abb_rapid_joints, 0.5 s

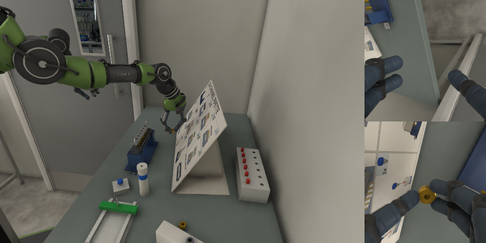R joints -17 33 49 -16 -49 -153, 681 -58 107, -8 0 -100, -100 5 8, 11, tips 0 -15 145, 12 13 147, -12 13 146. L joints -7 -22 130 -18 -108 -40, 387 199 200, 50 -19 -85, -56 67 -48, 50, tips 0 34 146, 12 -33 147, -12 -33 147. Torso joints 826. Base. Camera 440 -744 533, 34 81 -47, 93 -37 2
T_ROB_R: MoveAbsJ [-17.0,33.0,48.7,-15.8,-48.9,-153.2], vmax, fine, tool0;
T_ROB_R: g_MoveTo 10.7;
T_ROB_R: Set_thumb [0.0,-14.7,145.3];
T_ROB_R: Set_index [11.5,13.4,146.7];
T_ROB_R: Set_middle [-11.5,12.8,146.4];
T_ROB_L: MoveAbsJ [-6.8,-21.7,129.5,-17.7,-107.8,-40.1], vmax, fine, tool0;
T_ROB_L: g_MoveTo 50.0;
T_ROB_L: Set_thumb [0.0,34.3,145.8];
T_ROB_L: Set_index [11.5,-32.8,146.7];
T_ROB_L: Set_middle [-11.5,-32.8,146.7];
Set_torso [825.6];
Set_base [0.0,0.0,0.0];

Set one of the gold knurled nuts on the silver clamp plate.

T_ROB_R: MoveAbsJ [-24.6,22.1,75.2,-15.2,-64.3,-155.0], vmax, fine, tool0;
T_ROB_R: g_MoveTo 0.0;
T_ROB_R: Set_thumb [0.0,-8.6,142.6];
T_ROB_R: Set_index [11.5,8.4,144.9];
T_ROB_R: Set_middle [-11.5,9.4,145.3];
T_ROB_L: g_MoveTo 50.4;
T_ROB_L: Set_thumb [0.0,34.6,145.8];
T_ROB_L: Set_index [11.5,-33.1,146.8];
T_ROB_L: Set_middle [-11.5,-33.1,146.8];
Set_base [-0.3,0.0,0.0];
